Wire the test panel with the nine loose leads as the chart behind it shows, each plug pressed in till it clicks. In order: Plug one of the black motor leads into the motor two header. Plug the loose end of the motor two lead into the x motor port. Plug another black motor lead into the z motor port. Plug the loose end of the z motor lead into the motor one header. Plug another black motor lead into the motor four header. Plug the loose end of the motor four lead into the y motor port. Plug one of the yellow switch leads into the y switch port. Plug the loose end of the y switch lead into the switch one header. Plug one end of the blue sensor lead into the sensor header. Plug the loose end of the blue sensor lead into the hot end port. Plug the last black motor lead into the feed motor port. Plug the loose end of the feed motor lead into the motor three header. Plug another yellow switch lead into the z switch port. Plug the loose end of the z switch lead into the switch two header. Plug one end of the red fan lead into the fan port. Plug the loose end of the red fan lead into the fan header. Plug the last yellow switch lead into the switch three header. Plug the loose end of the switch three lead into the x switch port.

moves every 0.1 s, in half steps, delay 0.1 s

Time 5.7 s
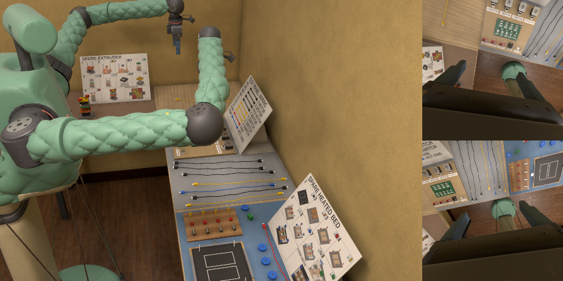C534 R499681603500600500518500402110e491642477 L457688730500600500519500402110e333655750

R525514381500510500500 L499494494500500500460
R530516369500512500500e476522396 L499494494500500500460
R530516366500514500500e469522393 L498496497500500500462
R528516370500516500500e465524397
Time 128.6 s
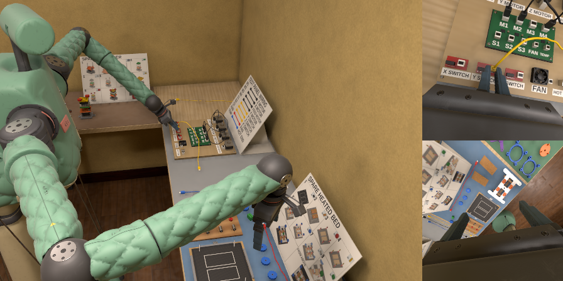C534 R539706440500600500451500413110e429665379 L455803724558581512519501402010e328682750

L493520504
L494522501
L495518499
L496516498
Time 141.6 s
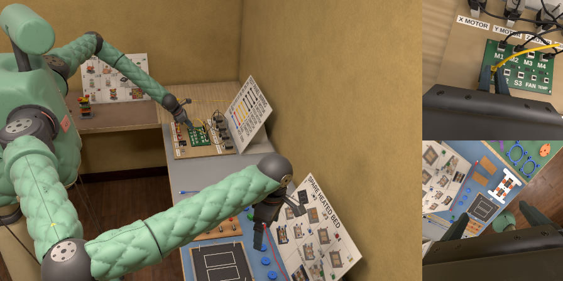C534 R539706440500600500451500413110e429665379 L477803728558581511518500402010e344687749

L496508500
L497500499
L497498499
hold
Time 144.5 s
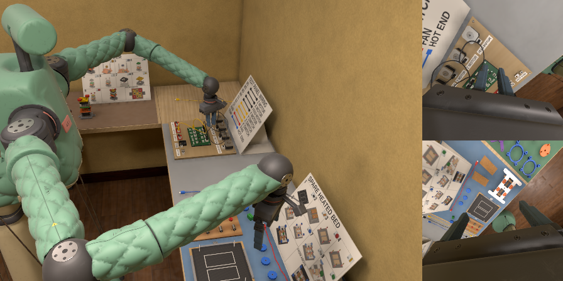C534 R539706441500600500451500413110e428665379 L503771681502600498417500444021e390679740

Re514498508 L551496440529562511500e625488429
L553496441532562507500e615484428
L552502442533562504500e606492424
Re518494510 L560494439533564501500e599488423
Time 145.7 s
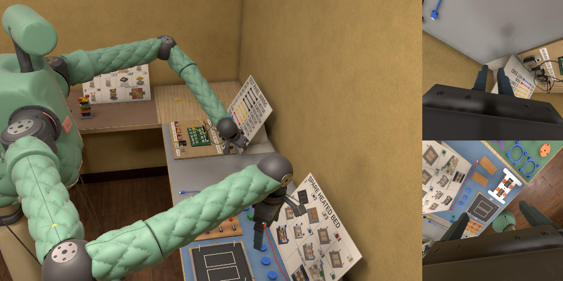C534 R539706441500600500451500413110e428664379 L543777640544579544430499571021e442673701

L566550422514558473500e540542442
L565558420513554474500
L561554422509548476500
L554550431505540481500
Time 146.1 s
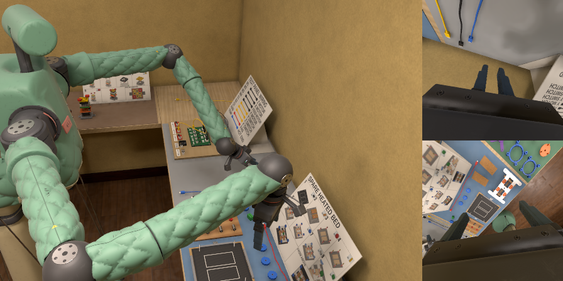C534 R539706440500600500451500413110e428665379 L557788623571564529464499593021e450679690

L543546442501528486500
L530534459498514492500
L516518479498504497500
hold
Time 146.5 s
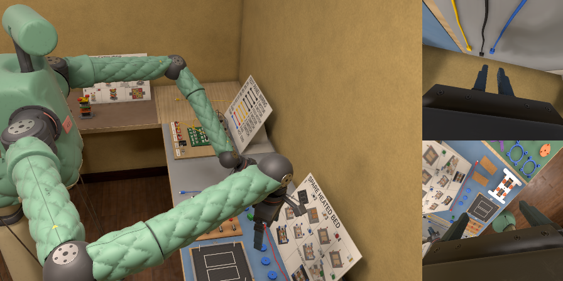C534 R539706441500600500451500413110e428665379 L566796612580557517480500598021e454689682

hold
hold
hold
hold
L498496504
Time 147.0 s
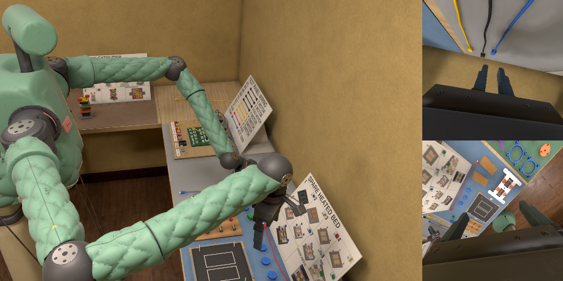C534 R539706441500600500451500413110e428665379 L566797612580557517480500598021e455690681

hold
hold
hold
L514510504500504500500
L529526506500506500500
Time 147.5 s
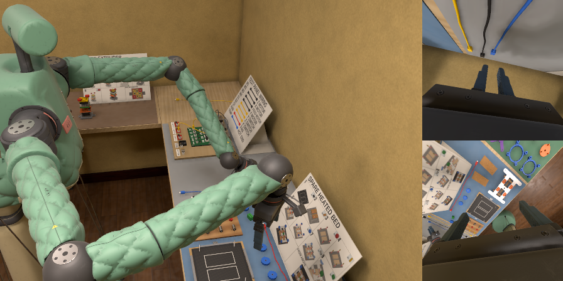C534 R539706441500600500451500413110e428665379 L566797612580557517480500598021e455690681

L539542507500508500500
L539548507500508500500
L531542505e513540455
L515532503e510534462
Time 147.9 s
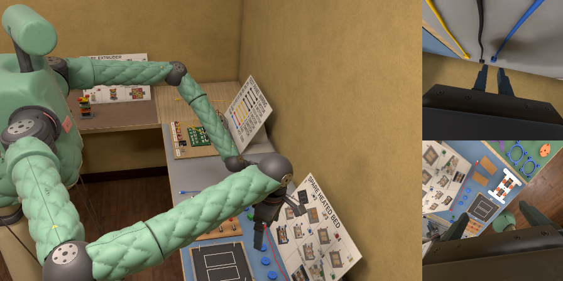C534 R539706441500600500451500413110e428665379 L574805613581558513485500599021e456696676

L504516502e510524469
Le507516477
hold
hold
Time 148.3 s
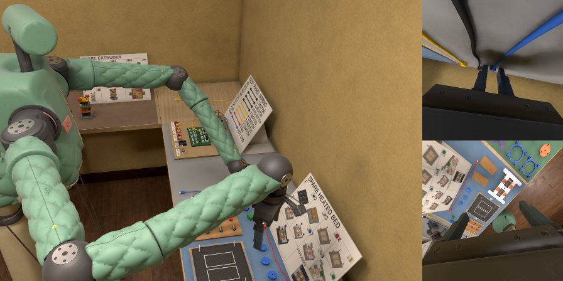C534 R539706441500600500451500413110e428665379 L577809613581557512485500599021e457698673

L496500500500500500478
hold
hold
hold
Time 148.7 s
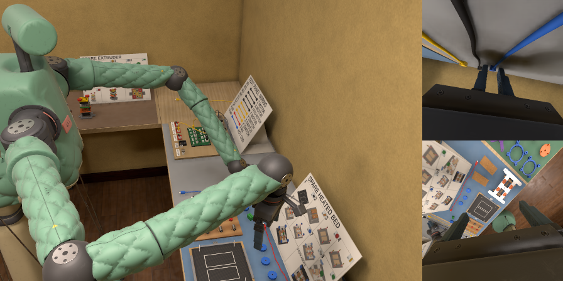C534 R539706441500600500451500413110e428665379 L577809613581557512485500599016e457699673

hold
hold
L489474509
L481446518499496503500
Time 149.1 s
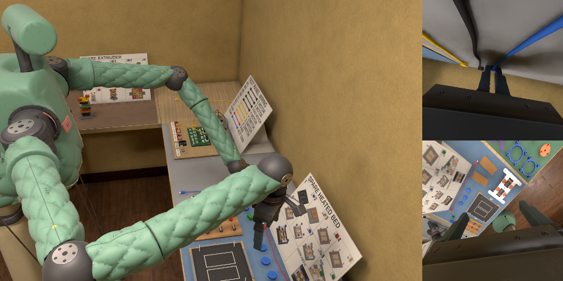C534 R539706440500600500451500413110e428665379 L576809613581557512485500599010e457699673

L467418531497480511500
L453408539495462519500
L445404544493448523500
L442414548490442527500e501440506
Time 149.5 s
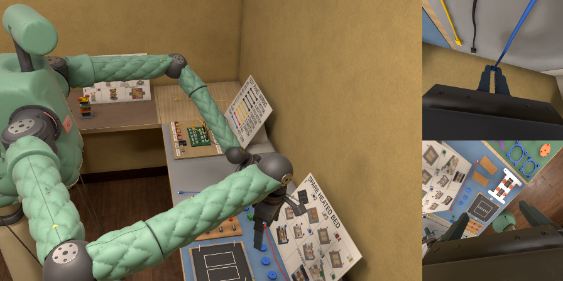C534 R539706441500600500451500413110e428665379 L569793620573564524468501595010e455686680

L442424551486440527500e500456507
L443434552481438527500e494472513
L440448556477436525500e491490517
L439452554476434523500e490496518
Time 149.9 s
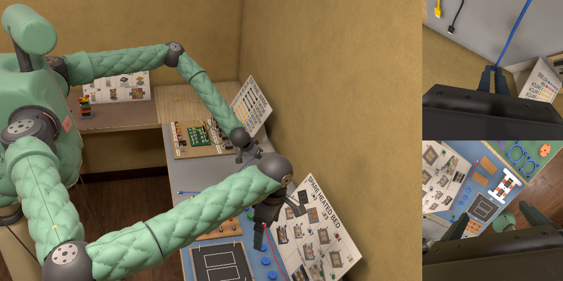C534 R539706440500600500451500413110e428665379 L557778630544579541431501572010e453675686

L437462558473434521500e481506530
L437468558471432517500e476514535
L436478561469432514500e466522545
L437486558468434509500e459528552
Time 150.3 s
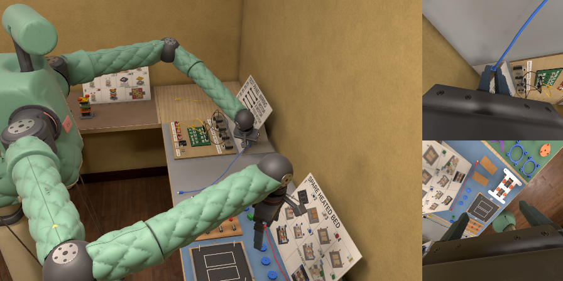C534 R539706441500600500451500413110e428665379 L545771641514591538405500533010e447673695

Re518500510 L437490563465432504500e449528560
L436492561466432501500e439528566
L438488560467434496500e431524568
L435496559468436493500e424530568
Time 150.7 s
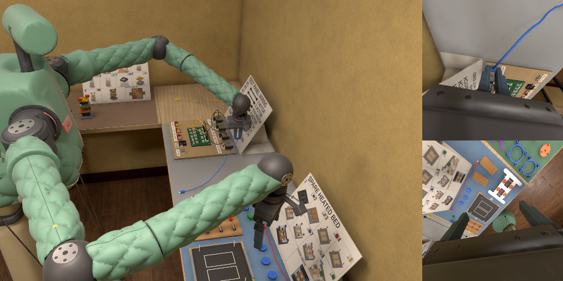C534 R539706441500600500451500413110e428665379 L532769653498598517401501485010e434676710

L436490561468434489500e409520574
L435494559471436487500
L433496560474436483500
L433490560474438480500
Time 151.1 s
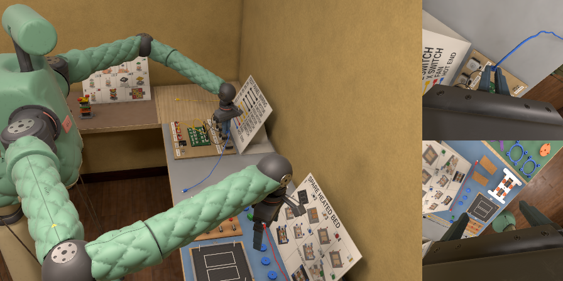C534 R539706441500600500451500413110e428665379 L519768666504600496419501441010e413680727

L428496563477438476500
L427496561480438474500e378508553
L424500561485440474500e382504544
L421508563488438472500e381502538
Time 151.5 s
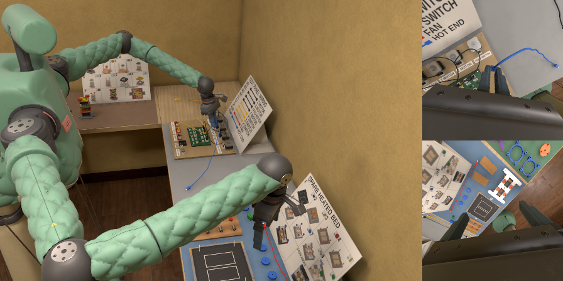C534 R539706441500600500451500413110e428665379 L504767678525596487454500411010e385682741

L422524560491440473500
L421536558493442472500
L428560547497446472500
L433582537499450475500
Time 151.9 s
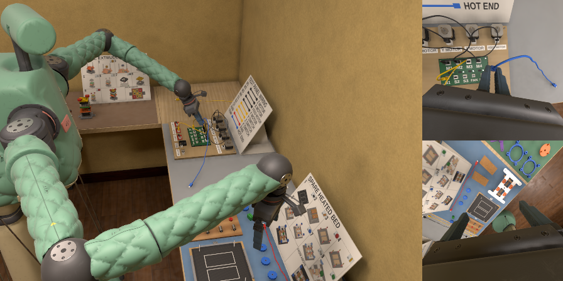C534 R539706441500600500451500413110e428665379 L488773691548588498495500400010e359683748

L451592524501464481500
L470590515501480490500
L486574508501492495500
L494552501e526520494
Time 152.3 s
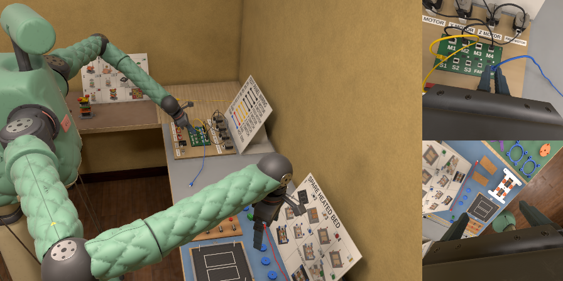C534 R539706441500600500451500413110e429665379 L480792695556582510517500401010e351689749

L497524502
L498504501
hold
hold
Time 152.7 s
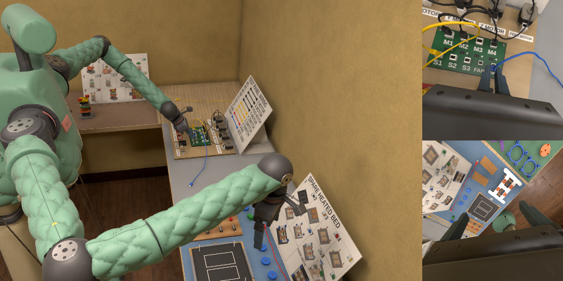C534 R539706441500600500451500413110e429665379 L479797696557582510517500402010e353692748

L497498499
hold
L504502500
L519506501500498500500
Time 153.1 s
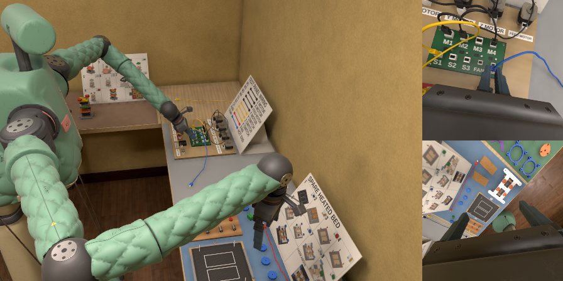C534 R539706441500600500451500413110e429665379 L479797695557582510517500402010e353692748

L521512500
L510514501
L501514502
L497512499
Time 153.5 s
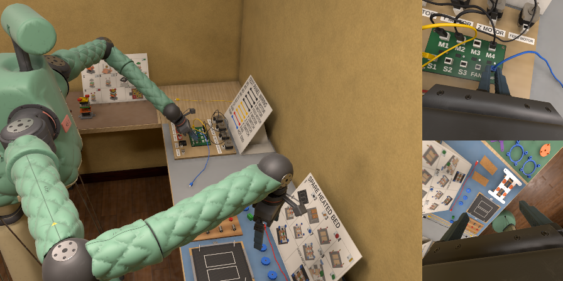C534 R539706441500600500451500413110e429665379 L483800695557582511518500402010e356694747

L497510502500500500500
L496510509
L496512505
L499512494
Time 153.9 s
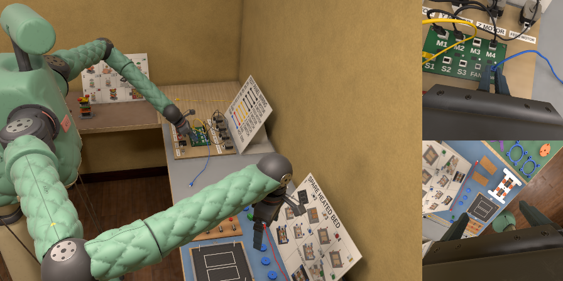C534 R539706440500600500451500413110e429665379 L482802695557581510518499402010e357694747

L499514494
L497514502
L494516506
L495516503
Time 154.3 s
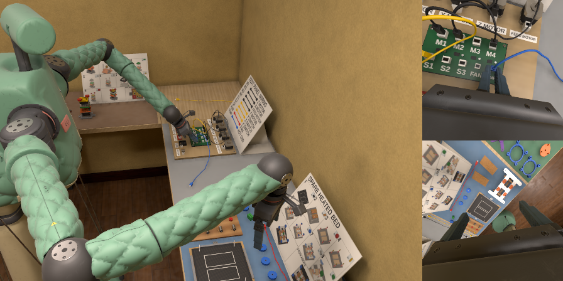C534 R539706441500600500451500413110e429665379 L482803695558581510518500402010e357695747

L496518500
hold
L497512499
L497502499
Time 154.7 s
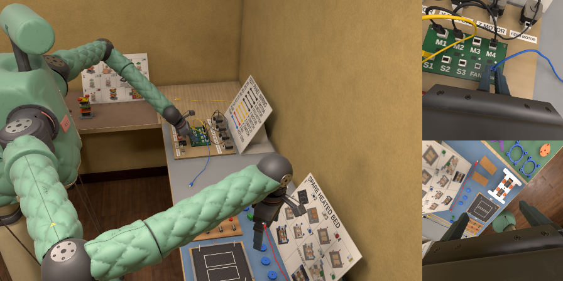C534 R539706440500600500451500413110e429665379 L482803695558581511519500402010e357696747

L497498499
L497496499
hold
hold
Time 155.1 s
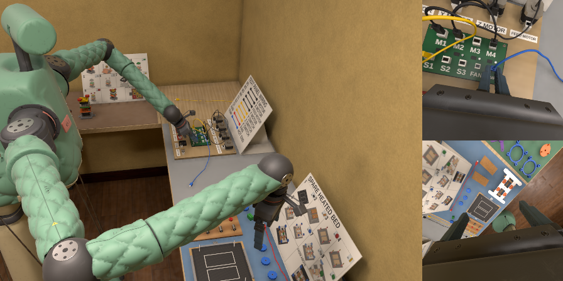C534 R539706441500600500451500413110e429665379 L483803695556582511518500402010e357695747

hold
L497496499500500500511
hold
hold
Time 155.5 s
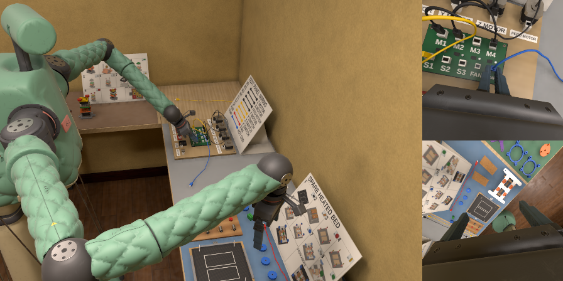C534 R539706441500600500451500413110e428665379 L483803695556582511518500402016e357695747

hold
L491496501
L480490498
L475468496
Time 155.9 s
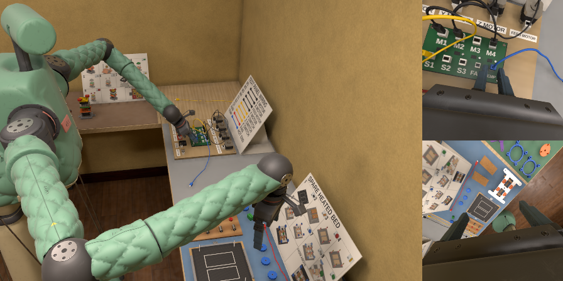C534 R539706441500600500451500413110e428665379 L481802695556582511518500402021e357695747

L476438495
L482410490499496505500e488464507
L489392474496490516500e508464505
L497396455492482530500e543476498
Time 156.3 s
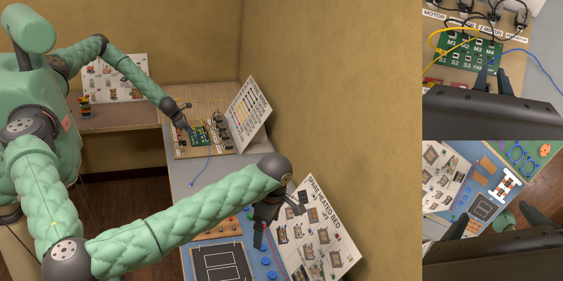C534 R539705441500600500451500413110e428665379 L477788693554583511520500402021e351690749

L500412433488472542500e584486490
L501438416482466552500
L503462406477464555500
L501480400472462556500
